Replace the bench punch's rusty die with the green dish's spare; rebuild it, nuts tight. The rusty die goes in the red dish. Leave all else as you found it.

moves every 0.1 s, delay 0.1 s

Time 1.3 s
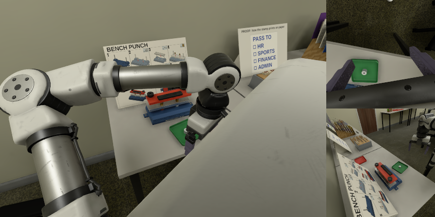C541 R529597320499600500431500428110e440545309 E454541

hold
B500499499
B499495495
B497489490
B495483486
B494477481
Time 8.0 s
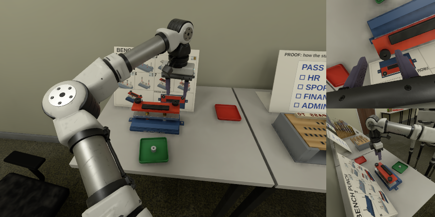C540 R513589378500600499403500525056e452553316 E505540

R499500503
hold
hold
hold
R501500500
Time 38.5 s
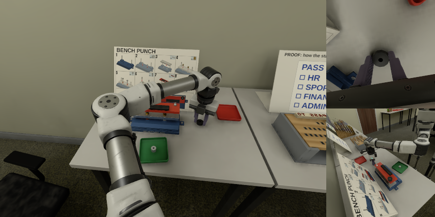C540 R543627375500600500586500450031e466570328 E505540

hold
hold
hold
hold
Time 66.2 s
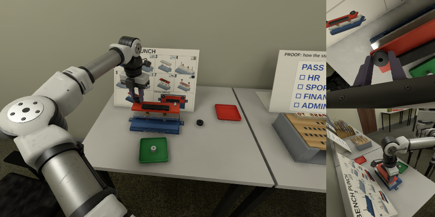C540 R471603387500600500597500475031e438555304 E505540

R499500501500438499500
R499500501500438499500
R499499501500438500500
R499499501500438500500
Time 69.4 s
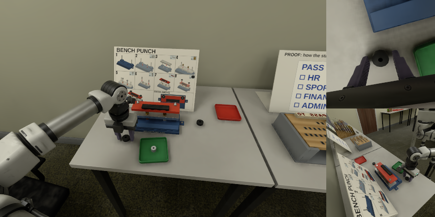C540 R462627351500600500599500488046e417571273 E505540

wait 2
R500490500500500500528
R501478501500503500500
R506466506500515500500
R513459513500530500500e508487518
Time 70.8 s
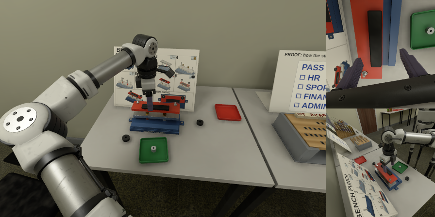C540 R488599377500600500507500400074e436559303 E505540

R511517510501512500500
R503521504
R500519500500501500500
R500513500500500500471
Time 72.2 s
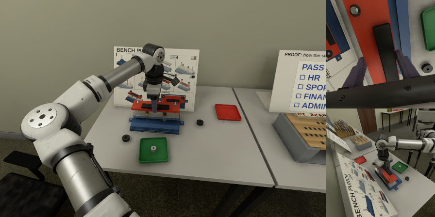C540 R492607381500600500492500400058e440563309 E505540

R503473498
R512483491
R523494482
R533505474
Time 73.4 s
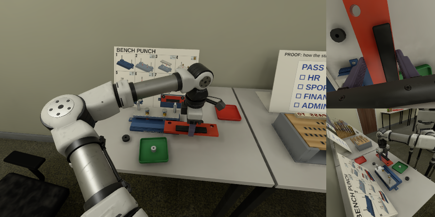C540 R530616352500600501492501400058e447562315 E505540

R525525480
R514520489e508513508
R505515496e503511504
R501509499
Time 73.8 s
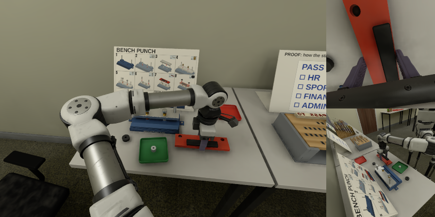C540 R539626346500600500492500400058e452566320 E505540

R500506500500500500516
R500503500
hold
hold
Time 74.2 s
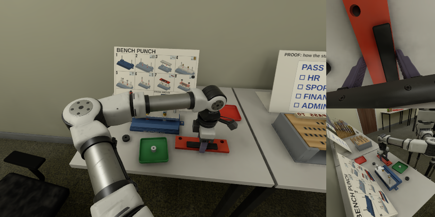C540 R539628346500600500492500400066e452568321 E505540

hold
hold
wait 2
R500488500
R499475501500500500460
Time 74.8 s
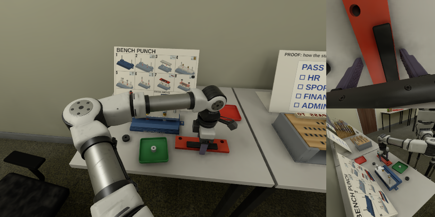C540 R539628345500600500492500400074e452568321 E505540

R495461507500500500460
R490454515500500500460
R482455527500500500465
R475462537
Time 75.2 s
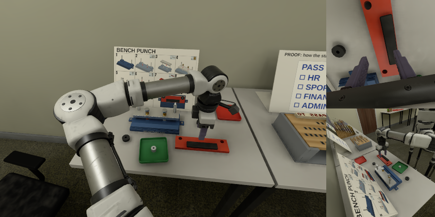C540 R536611350500600501492501400044e452561319 E505540

R470470545
R468477549
R467485550500500500500
R469493549
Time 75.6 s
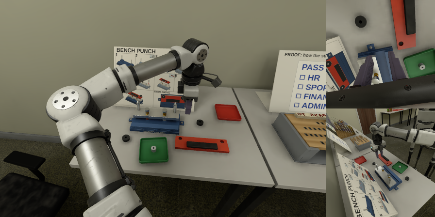C540 R523599369500600500492500400030e451557317 E505540

R475504538
R484514524
R493524512
R498529504
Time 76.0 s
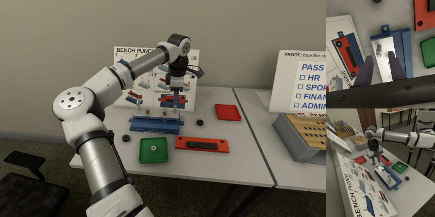C540 R514602383501600500492500400030e453559319 E505540

R500525501
R500516500500500500478
R500507500
hold
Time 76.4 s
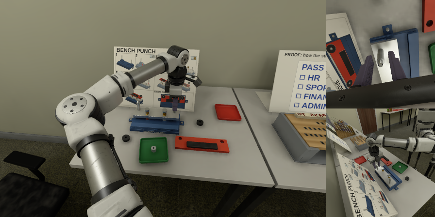C540 R513611383500600500491500400030e452564319 E505540

hold
hold
hold
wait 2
R500491500
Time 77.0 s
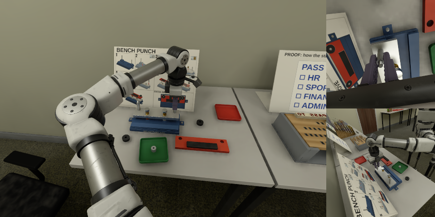C540 R513611383500600500491500400013e452564319 E505540

R500481500
R500472500
R500469500
R501469499
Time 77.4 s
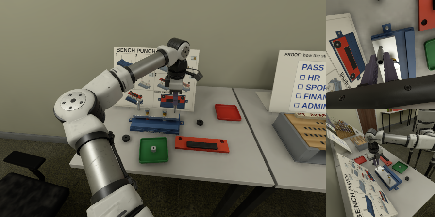C540 R513602383500600500491500400013e452560319 E505540

R502472499
R510483498
R521496496
R535511493
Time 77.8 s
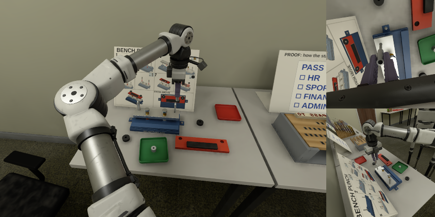C540 R516593383500600500492500400013e455555319 E505540

R544521491
R547528491
R547531491
R546533491
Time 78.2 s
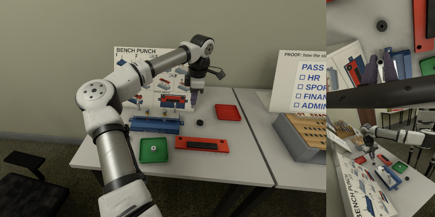C540 R534602379500600500492500400013e463557324 E505540

R545533491
R539532492
R530529493
R518523496
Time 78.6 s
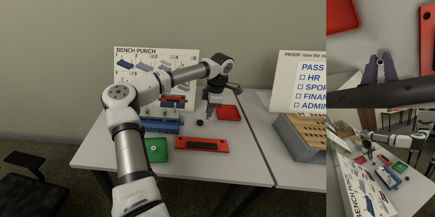C540 R552616376500600500491500400013e474563330 E505540

R507516499
R501510500e501509502
R500506500500500500517
R500503500
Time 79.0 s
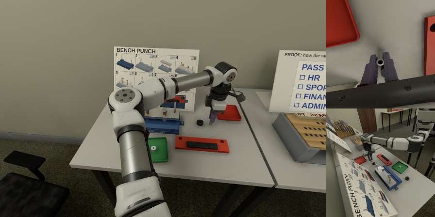C540 R555622375500600500491500400013e477567332 E505540

hold
hold
hold
hold
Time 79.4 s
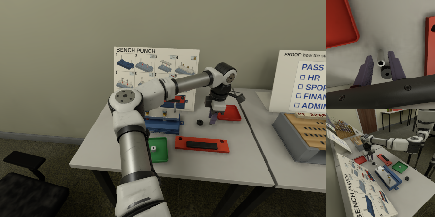C540 R555623375500600500491500400030e477568332 E505540

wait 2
R500488500
R498476500
R492466501
R482463503
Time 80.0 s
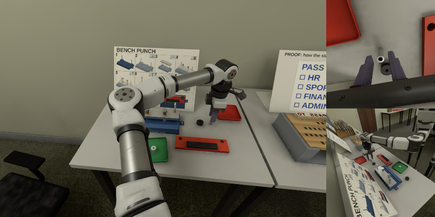C540 R555618375500600500491500400030e477565332 E505540

R466465505
R452470507
R445476509
R443481509
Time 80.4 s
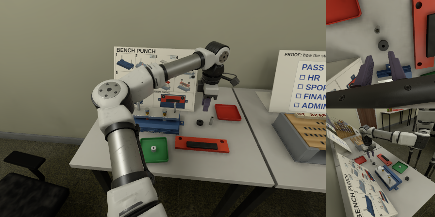C540 R542604377500600500492500400030e468559327 E505540

R441486509
R440488509
R440491509
R439493509
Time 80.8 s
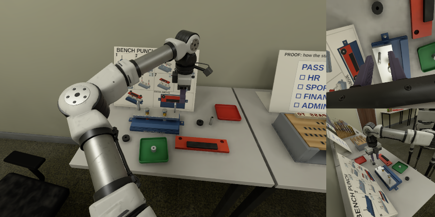C540 R517597381501600500491500400030e454557319 E505540

R439496510
R439499510
R440503509e481494480
R443507508501500501500e483494481
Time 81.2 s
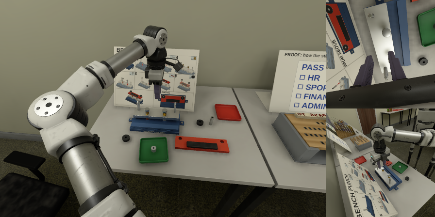C540 R491595384501600500491500400030e444557311 E505540

R456513506
R471521505
R486528503
R496530501
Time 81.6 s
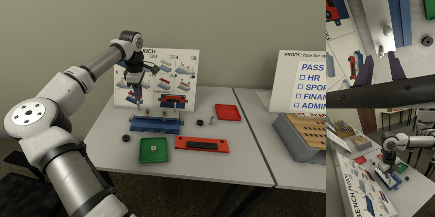C540 R472600387500600500491500400030e438558305 E505540

R501524500500500500500
R500515500500500500479
R500506500
R500502500
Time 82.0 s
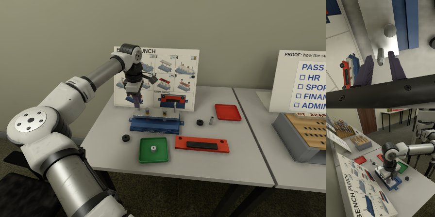C540 R471610387500600500491500400030e436563305 E505540

hold
hold
hold
hold
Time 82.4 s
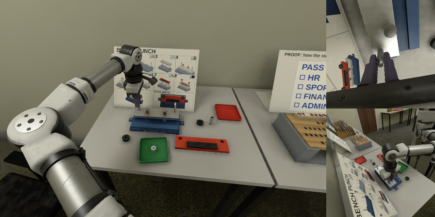C540 R471611387500600500491500400013e436563305 E505540

hold
R500500500500500500490
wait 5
R500490500
R500479500
R501470499
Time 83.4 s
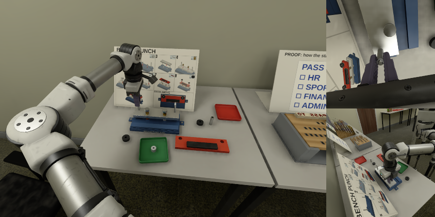C540 R471608387500600500491500400013e436562305 E505540

R500467499
R500469499
R499473496
R497487483
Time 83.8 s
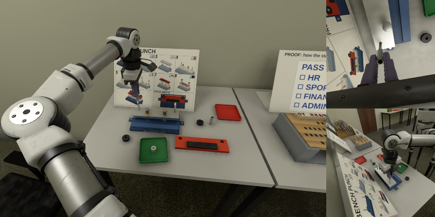C540 R471595387500600500491500400013e438556305 E505540

R493500468
R490513455
R489521448
R489526445
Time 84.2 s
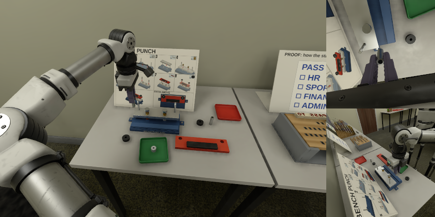C540 R468596372500600501491501400013e431555295 E505540

R489528446
R489530447
R489531448
R490531452
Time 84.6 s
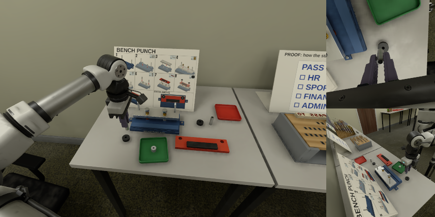C540 R464608349500600501491501400013e419561275 E505540

R492530460
R495524475
R498518489
R499512497
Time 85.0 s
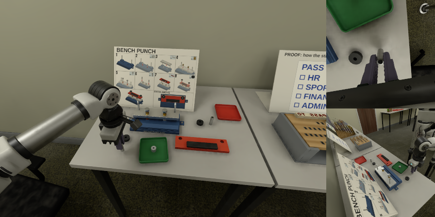C540 R461619335500600500491501400013e414568259 E505540

R499507500500500500517
R500503500
hold
hold
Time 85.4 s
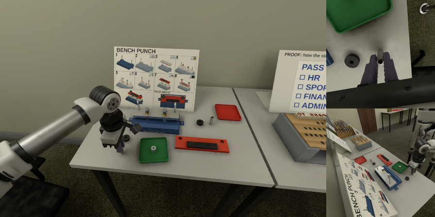C540 R461622335500600500491500400014e414570258 E505540

hold
hold
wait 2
R500488500500500500540
R501476501500500500540
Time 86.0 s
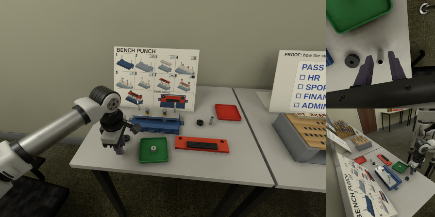C540 R461622335500600500491500400030e414570258 E505540

R505466507500500500540
R511463517500500500540
R521469531500500500540
R529479543500500500540
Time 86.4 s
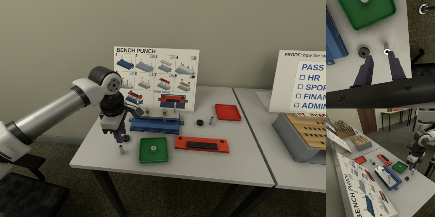C540 R464607340500600501491501400035e416563263 E505540

R534489550500500500531
R535497551
R535504552500500500500
R534510552
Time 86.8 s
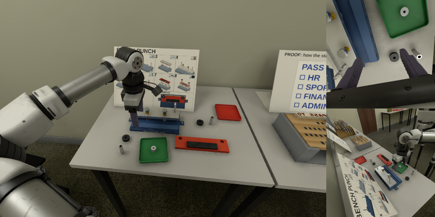C540 R478603361500600500491500400074e425558286 E505540

R532518549
R529524543
R519529529
R509530514
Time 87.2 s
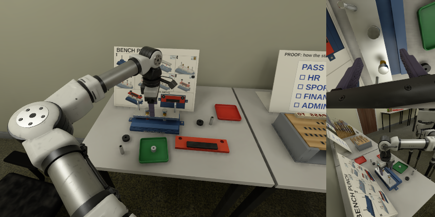C540 R491611380500600499491499400074e438560306 E505540

R502524505
R500515501501500500471
R500507500
hold
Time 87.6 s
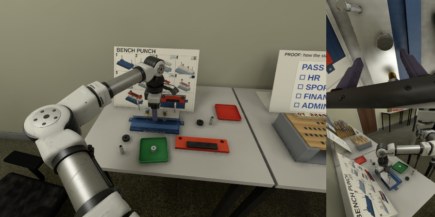C540 R492620382500600500491500400074e440565309 E505540

hold
hold
hold
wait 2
R500491500
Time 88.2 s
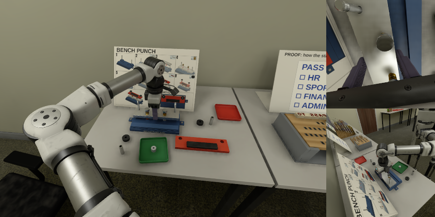C540 R492620382500600500491500400058e440565309 E505540

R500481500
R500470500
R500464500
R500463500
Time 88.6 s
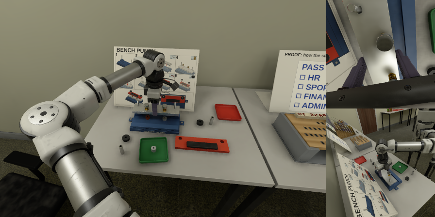C540 R492612382500600500491500400058e440562309 E505540

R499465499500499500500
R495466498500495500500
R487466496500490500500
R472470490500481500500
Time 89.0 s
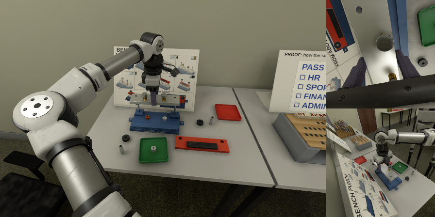C540 R491597382500600500496500400058e442555308 E505540

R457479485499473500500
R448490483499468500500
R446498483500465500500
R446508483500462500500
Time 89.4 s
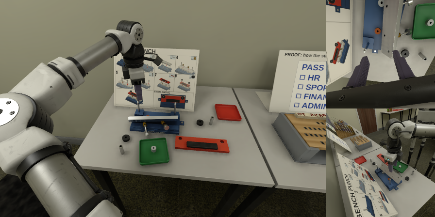C540 R472589375500600500536500407045e435549298 E505540

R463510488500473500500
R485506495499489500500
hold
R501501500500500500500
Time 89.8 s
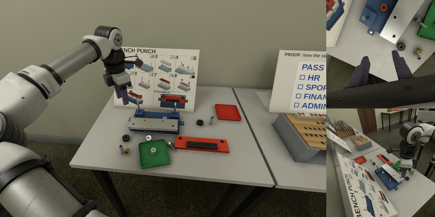C540 R460592371500600500563500422045e429549288 E505540

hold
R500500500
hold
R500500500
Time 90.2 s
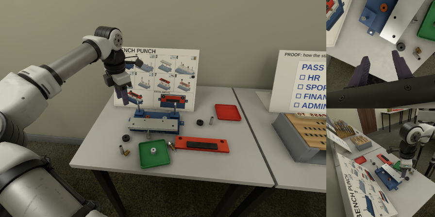C540 R460592371500600500563500422045e429549288 E505540

R500500500500500500525
R504500499499503502500
R510501497496508505500
R519502495493516510500
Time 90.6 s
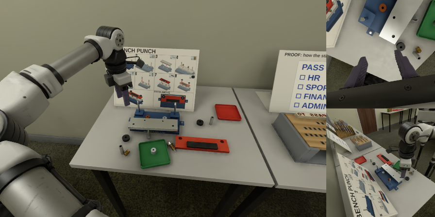C540 R461592371498600499561500420062e429549289 E505540

R527503493492523515500
R533504492492526518500
R534507492493526520500
R535513494495525519500
